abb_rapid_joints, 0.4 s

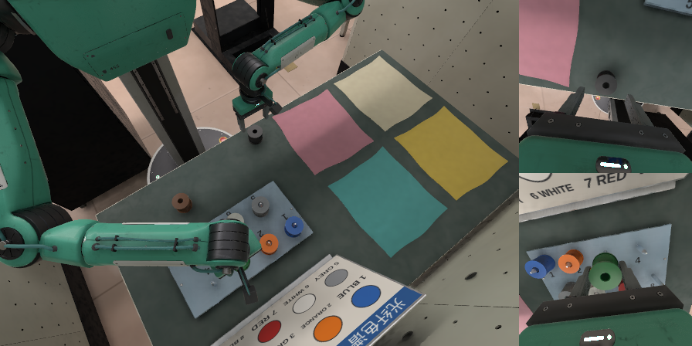R joints 58 19 -69 80 59 -93 55, 632 -64 914, 1 0 -100, 1 -100 0, 52. L joints 36 54 -77 140 46 -92 81, 296 202 898, 1 0 -100, 0 -100 0, 78. Torso joints 746. Base. Camera 739 -59 1610, -36 22 -91, 56 83 -2
T_ROB_R: MoveAbsJ [58.4,18.5,-69.0,80.4,58.5,-93.4,54.8], vmax, fine, tool0;
T_ROB_R: g_MoveTo 51.5;
T_ROB_L: MoveAbsJ [35.8,54.4,-76.6,140.2,45.7,-92.3,81.3], vmax, fine, tool0;
T_ROB_L: g_MoveTo 78.2;
Set_torso [745.6];
Set_base [0.0,0.0,0.0];

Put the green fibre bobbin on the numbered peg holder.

T_ROB_R: MoveAbsJ [56.5,17.9,-70.8,77.5,57.0,-89.5,53.8], vmax, fine, tool0;
T_ROB_R: g_MoveTo 47.7;
Set_base [0.2,-0.1,0.0];
